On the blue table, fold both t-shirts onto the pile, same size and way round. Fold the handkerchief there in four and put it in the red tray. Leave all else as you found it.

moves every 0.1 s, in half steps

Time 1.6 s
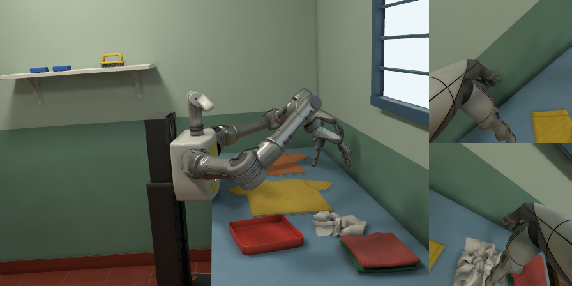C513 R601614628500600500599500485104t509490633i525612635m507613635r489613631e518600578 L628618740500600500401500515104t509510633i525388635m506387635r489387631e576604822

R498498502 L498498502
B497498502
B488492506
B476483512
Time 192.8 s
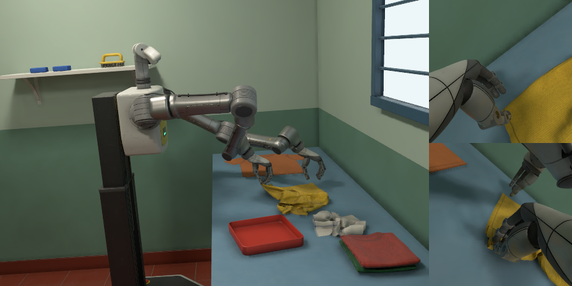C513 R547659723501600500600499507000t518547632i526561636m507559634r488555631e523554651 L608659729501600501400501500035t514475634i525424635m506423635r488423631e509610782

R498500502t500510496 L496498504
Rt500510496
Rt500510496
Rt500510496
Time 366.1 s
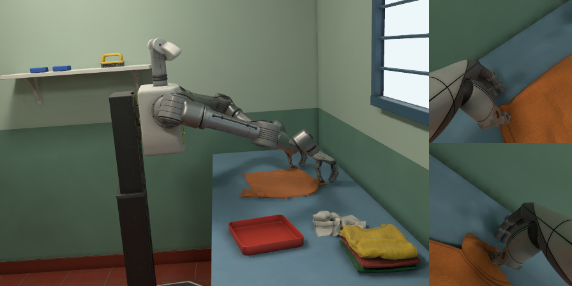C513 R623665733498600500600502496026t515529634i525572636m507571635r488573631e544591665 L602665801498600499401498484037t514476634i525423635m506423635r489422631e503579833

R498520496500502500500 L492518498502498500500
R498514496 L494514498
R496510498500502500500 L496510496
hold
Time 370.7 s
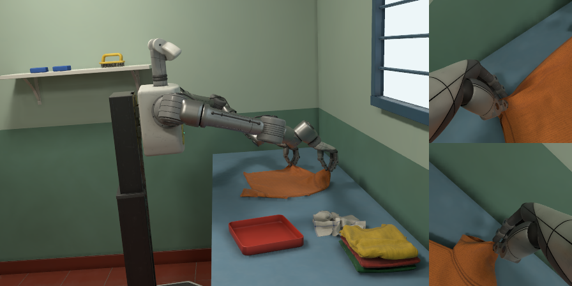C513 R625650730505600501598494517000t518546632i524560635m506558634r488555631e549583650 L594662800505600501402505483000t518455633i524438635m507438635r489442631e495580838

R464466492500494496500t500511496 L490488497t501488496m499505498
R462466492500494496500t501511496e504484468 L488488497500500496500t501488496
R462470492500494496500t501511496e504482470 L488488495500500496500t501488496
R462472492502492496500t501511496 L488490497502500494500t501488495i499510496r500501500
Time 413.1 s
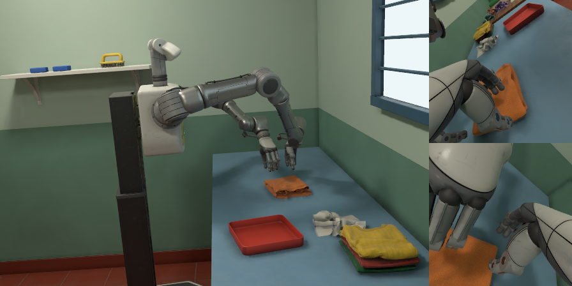C513 R584649748500600495498505600056t513515634i525586635m506587635r488587632e547538674 L556649745502600493469507595055t513485634i525414635m507414635r489413631e499570838

R496508498 L498510498
R498516498 L496518496
R498522500 L496522496500502500500
R498528500500498500500 L496528496
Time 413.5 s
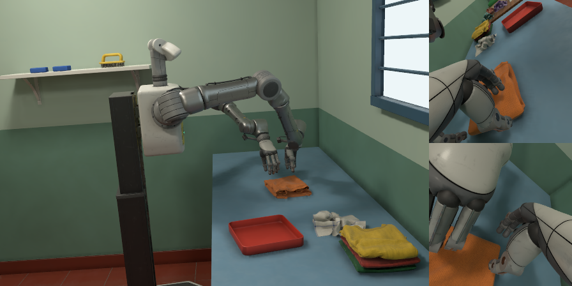C513 R584653748500600495498505600056t513515634i525586635m506587635r488587632e548541675 L556653745502600493470507595055t513485634i525414635m507414635r489413631e499572837

R498532500e504544498 L498532498498502500500
R498534500e506552494 L498534498
R498534500500498498500e504550492 L498534496
R498532500e504550496 L496536496500502498500
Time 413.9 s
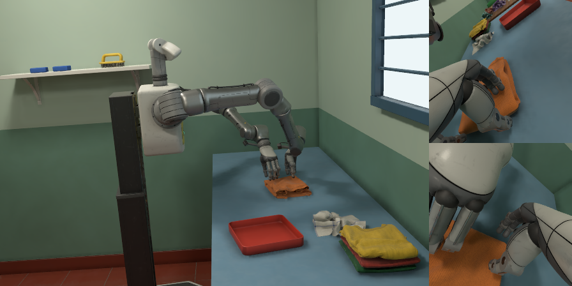C513 R584661749500600494496506600056t513515634i525586635m506587635r488587632e549550674 L556661745502600492471508595055t513485634i525414635m507414635r489413631e499576836

R498532500e502550500 L496534498
R498530502502498500500e498546502 L498530498
R498524502e500542506 L498526498498502500500
R498518500e498532504 L498518496
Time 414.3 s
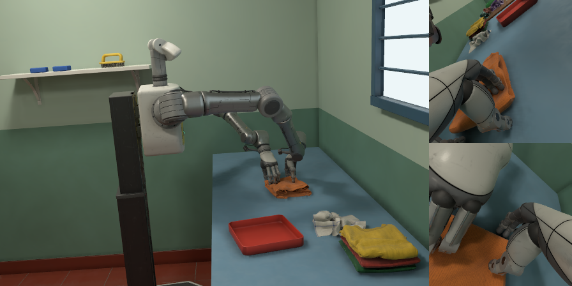C513 R585667750500600495495505600056t513515634i525586635m506587635r488587632e549558673 L556667745502600491472510596055t513485634i525414635m507414635r489413631e500580835

R496514498500500500500e498530498 L496512498
R498506498t500501500 L496508498i500499500m500499500
R498504496t501504500i500498500m500498500r500498500 Lt500498500i500501500m500501500r500502500
R498504494t500505500i500499500m500499500r500496500 L498506496i500502500
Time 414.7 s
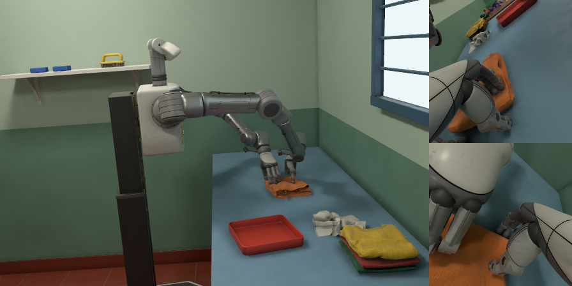C513 R584668750501600494495506600055t513515634i525586635m506586635r488586632e549561673 L556667744503600490472510596054t513485634i525415635m507414635r489414631e500581834

R498504492t501509500i500496500m500498500r500495500 L498506494t500497500m500501501
R498504492t500503500i500498500m500498500r500498500e501516488 L498506492t500499500i500500501m500500501r500503500
R498502492i500499500m500499500r500498500e503518488 L498506492t500494499i500502500r500505500
R498504492t500507500i500496500m500497500r500496500 L498506492t501488498i500505499m500501500
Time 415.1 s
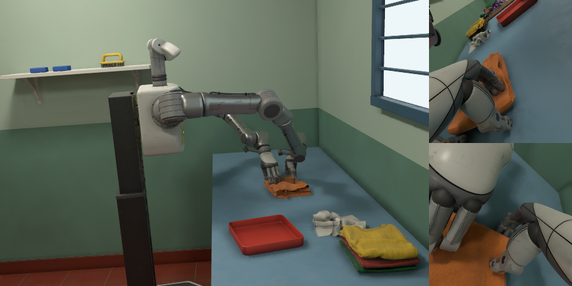C513 R585667748501600494495506600049t513518634i525583635m506584635r488582632e549561671 L556667744503600491472510596049t513483634i525418635m506417635r489418631e500581834

R496504492t500502500i500497500 L498506492t501487498i500505499m500502500r500504500
R496502492t501504500i500495500m500495500 L498504492t501485498i500508499m500503500r500503500
R496504492t501503500i500495500m500495500r500497500 L498504492t500487498i499508499m500504500r500504500
R496504492t500503500i500495500m500495500r500497500 L498504492t500489498i499508499m500503500r500504500
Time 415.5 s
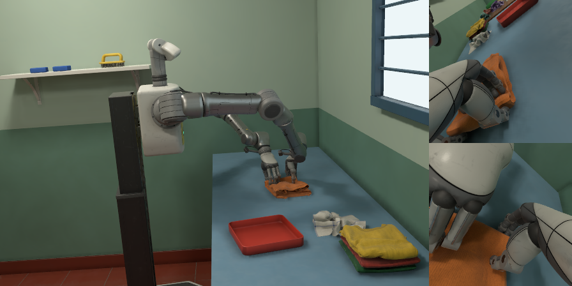C513 R585667747501600494495506600039t514523634i525577635m506579635r488578632e550561670 L557668742503599490472510596027t516466632i524424634m506423633r489423631e501582833

R496502492t500503501i500495500m500495500r500496500 L498504494t500492498i499508499m500504500r500504500
R496504492t500503501i500496500m500495500r500496500 L498502494t499494499i500507499m500503501r500504500
R496504492i500496500m500495500r500496500 L498502494t499495499i500507499m500503501
R496504492t501504500i500496500m500495500r500496500 L498504494t499495499i500506499m500503500r500504500
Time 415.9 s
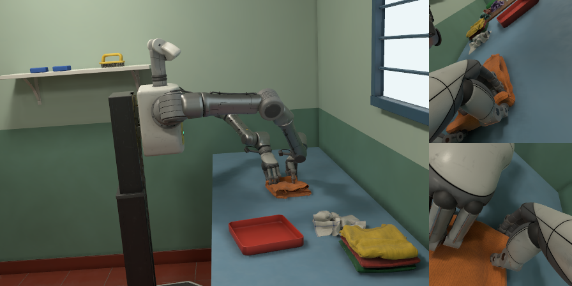C513 R585667746501600494495506600030t515527634i525572635m506573635r488573632e550560669 L557667741503599490472510596016t517461631i524430634m506427634r489427631e501582833

R496504492t501504500i500496500m500495500r500496500 L500504494t499495499i500506499m500503500
R497504490t501504500i500496500m500496500r500496500 L498504494t499495499m500503500r500503500
R496504492i500496500m500495500r500496500 L498502494t499496500i500505500r500503500
R496504492t501503500i500496500 L498502494t499495499i499505499m500502500
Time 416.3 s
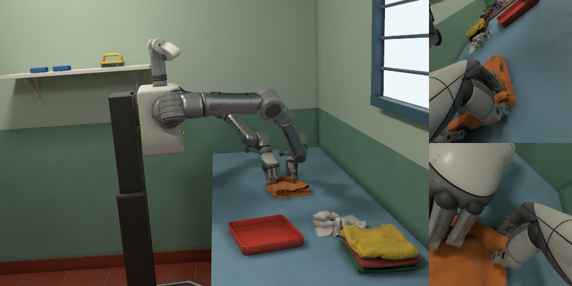C513 R585667745501600494495506600021t515531634i525568636m506568635r488568632e550560668 L557667740503599490472510596011t517459631i525433634m506430633r489431631e502583832

R496504492t501503500i500495500m500495500r500496500 L498504494t499495499m500502501r500503500
R497504490t501504501m500496500r500496500 L498504494t499494499i499505499m500503501
R497506490i500495500m500495500r500495500 L498504494t499494498
R497506488t501504500i500495499m500495499 L498504494t500493498i500505499m500502500r500502500
